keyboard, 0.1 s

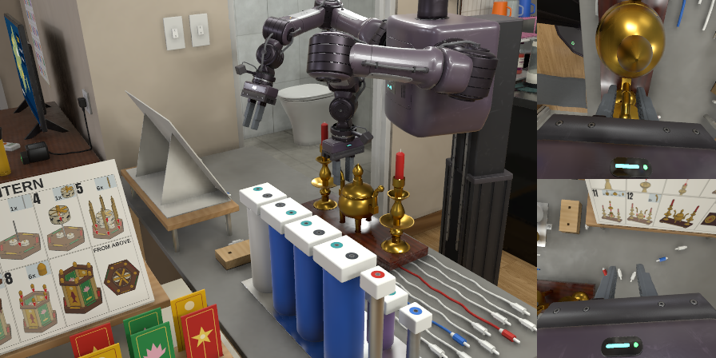R -78 459 1495, -33 91 -27, -64 0 77, 30. L 177 584 1340, -1 100 1, -86 0 -51, 30. Base. Camera 733, -2 39 92, 100 5 0

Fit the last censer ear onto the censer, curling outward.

L> r19
